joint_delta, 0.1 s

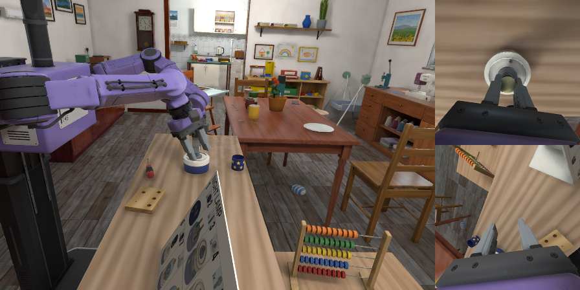R joints 111 45 75 100 64 84 80, 587 -170 1004, 38 6 -92, -68 -65 -33, 46. L joints 112 29 52 87 90 77 -163, 553 156 876, 0 0 -100, 14 99 0, 29. Torso joints 717. Base. Camera 643 -925 1328, 0 93 -37, 100 2 5

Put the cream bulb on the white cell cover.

L500500500502499499533512 B500500500
